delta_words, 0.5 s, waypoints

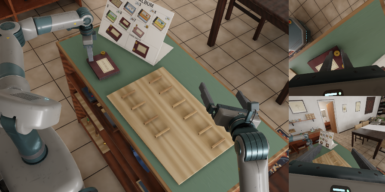R 277 751 618, -9 29 95, 96 28 0, 128. L -259 1121 1153, 0 100 0, -16 0 99, 33. Camera 1159, 2 78 62, 100 -3 0

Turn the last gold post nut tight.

R near 1 L near 1 ccw 4 close 11
